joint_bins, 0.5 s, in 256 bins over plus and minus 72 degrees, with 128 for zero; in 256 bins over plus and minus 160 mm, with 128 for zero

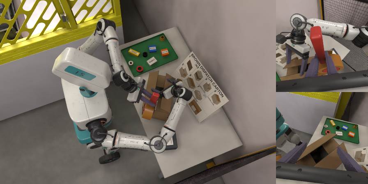R joints 87 30 -72 76 -58 85 -56, 488 -23 314, -23 65 -73, 96 28 -6, 114. L joints 140 3 -89 100 100 -66 71, 379 -165 464, 55 -39 -74, -57 -82 0, 22. Torso joints 386. Base. Camera 172 -559 1664, 11 37 -92, 95 -32 -1

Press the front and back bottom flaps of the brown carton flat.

118 110 125 108 121 115 114 151 122 118 106 145 85 148 181 24 128 128 128 128
